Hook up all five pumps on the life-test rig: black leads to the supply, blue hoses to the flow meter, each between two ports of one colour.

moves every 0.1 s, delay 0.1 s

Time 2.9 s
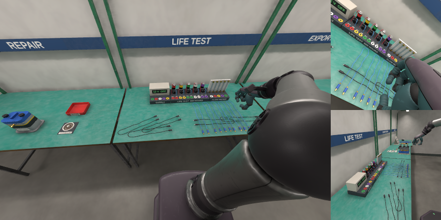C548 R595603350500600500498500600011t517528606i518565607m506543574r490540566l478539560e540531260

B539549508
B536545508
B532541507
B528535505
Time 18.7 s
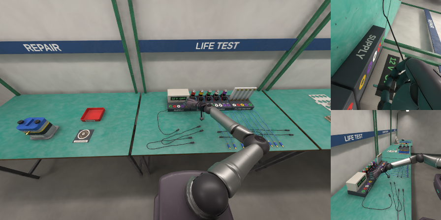C548 R550674431496542590400493498001t518536606i519558607m506545562r490543556l478542551e609629306

R498515502497500500500
R499512500
R499507499
R500505499499500500500
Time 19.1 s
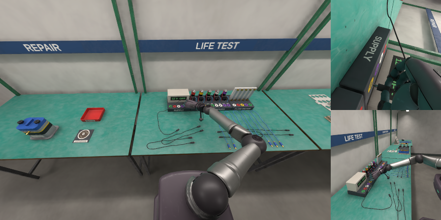C548 R550679432496545589400493499001t518536606i519558607m506545562r490543556l478542551e607631308

R499503499
R499502499
R500502498
Rt501507497i501493497
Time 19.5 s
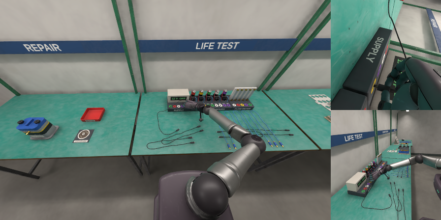C548 R550680432496546589400493499001t517536606i518558607m506545562r490543556l478542551e607632308

R500502500t501509496i501491496
R499502501t502510495i502490495
R499502500t502511494i502489494
R500503499t502513493i502488493
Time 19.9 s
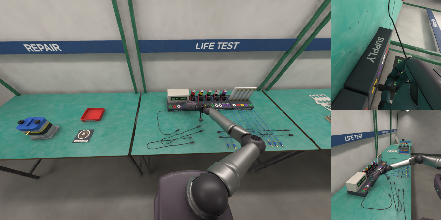C548 R550681433496546589400493499001t517536606i518558607m506545562r490543556l478542551e607632308

Ri502487493
hold
hold
hold
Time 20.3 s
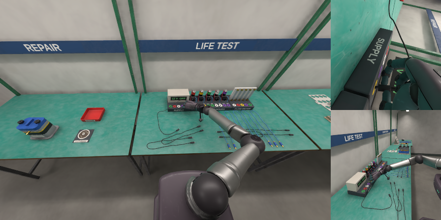C548 R550681432495546589400493498000t515537605i528557608m506545562r490543556l478542551e607632308

Rt505512493i493489493
hold
hold
hold
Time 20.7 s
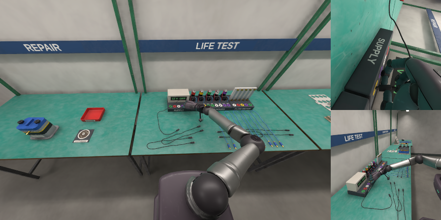C548 R550681432495546589400493498000t514538605i527558609m506545562r490543556l478542551e607632308

Rt505513493i494487492
Rt506518489i496482488m500500501l500500501
R504503500t507525482i496477482
R505505499t508525481i497476481
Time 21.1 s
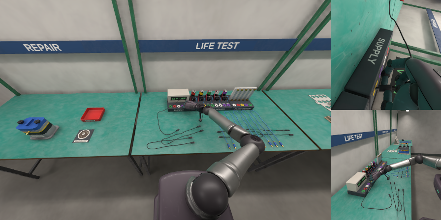C548 R550682432496546589400493499000t513538605i523558609m506545563r490543556l478542551e607632308

R503506499t509523483i503475481l501500500
R504507500t510525481i505473478m500500499
R504509502500500499500i505473479
R506510502
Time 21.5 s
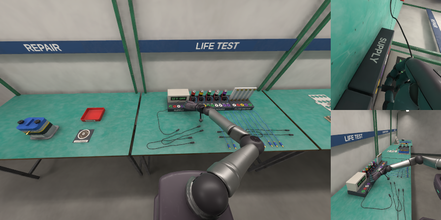C548 R551682433495546589400493498000t511539605i519559608m506545563r490543556l478542551e607634308

R509511500
R510512497
R508512494
R504512494e502512493
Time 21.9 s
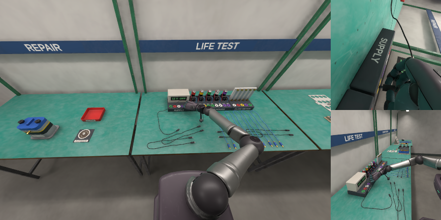C548 R552683433495546589400493498000t509541604i519560608m506545562r490543556l478542551e607634309

R501512498
R501512503
R504510506
R508509506
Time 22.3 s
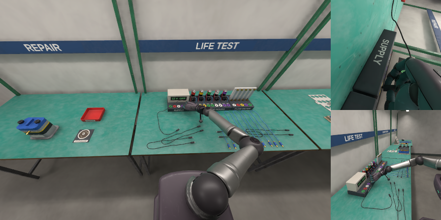C548 R551684432495546589400493498000t509541604i519560608m506545562r490543556l478542551e607636308

R512509502
R511506499
R504501497t512522484
R499498497t511521485i506472481m500500501
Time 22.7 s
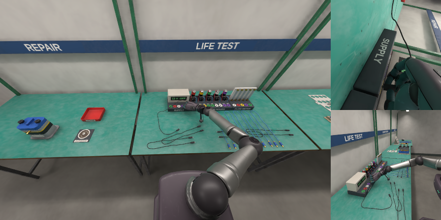C548 R552684433495546589400493498000t510542603i519561608m506545562r490543556l478542551e607636308

R498497497t509511494i503481489m500499504r500499502l501499502
R498497497t507497501i500497497m500499506r500499505l501499503
R499497498t506488503i499505500m500498508r500498509l501498505
R498495498t506488503i498506500m500500506r500498508
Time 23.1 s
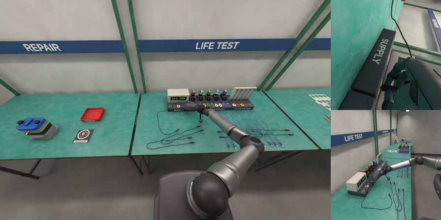C548 R550683431496546589400493499000t514537605i519560608m506544567r490542559l479541553e607635307

R497489499t504489502i499507500m500500506
R497485499t501496500i499503500l500500502
R498486499t500500499l500500502
R498491499t499502499i500499500
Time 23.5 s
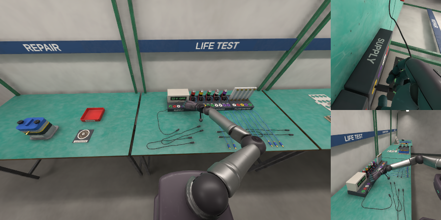C548 R550680431496546589400494499014t518527607i517567608m506544574r490540566l479540557e607633307

R499495499l500500502
hold
hold
Rl500499501
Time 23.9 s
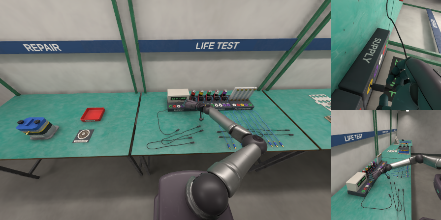C548 R550678431496546589400494498012t518528607i517566608m506544574r490540566l479540559e608631307

hold
R499500500
R498502500
R498504500t500505500i501495500
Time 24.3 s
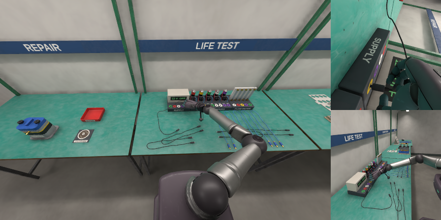C548 R550679432496546589400494498012t517529607i517566608m506544574r490540566l478539560e608631307

hold
Ri501495500
Ri500495500
Ri500495500
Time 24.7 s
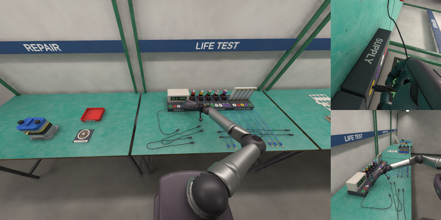C548 R549680432496546589400494498005t517533607i518561608m506544574r490540566l478539560e607632308

Rt500501499i500495500
Rt500500499i500498499
Rt501511494i502489493m500500498r500500498l501501498
Rt503521488i505481487m500500497r500500497
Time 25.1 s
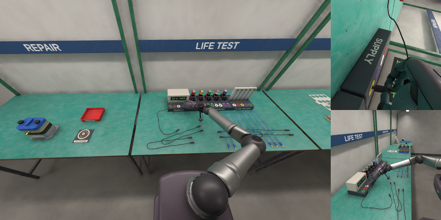C548 R549680432496546589400494498003t517533606i518558608m506544574r490540566l478539560e607632308

Rt503525484i505478483m500500497l501501497
Ri505478484m500500497r500500497l501500497
R500500499t503525483m500500497r500500497
R501501499m500500497l500500498
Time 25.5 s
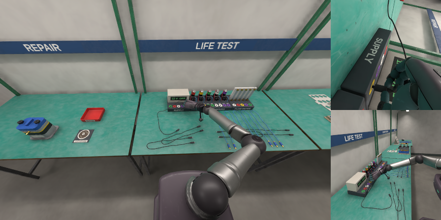C548 R549680432496546589400494499001t518534606i519556607m507544570r490540562l479540556e607632308

R501503499i505477483m500500497r500500497l500500498
R502505499t504525482m500500497l500500498
R502506499
R502508499i506476482m500500497r500501497l500501498
